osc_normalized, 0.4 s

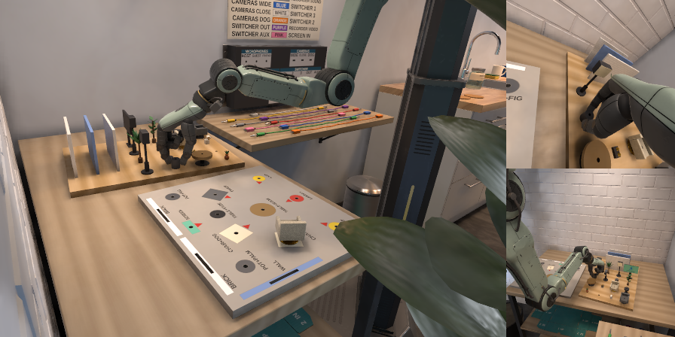R 518 358 43, 3 1 -100, 95 31 4, 7, tips 19 38 149, 21 76 150, 8 52 88, -13 48 78. Base. Camera 60 1111 397, 27 -88 -40, -95 -32 5

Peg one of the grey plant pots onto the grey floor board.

[-0.013, 0.012, 0.209, 0.000, 0.000, 0.000, 1.00, -0.001, -0.031, 0.012, -0.009, 0.032, 0.011, 0.001, 0.001, -0.020, 0.000, 0.000, -0.020, 0.000, 0.000, 0.000]
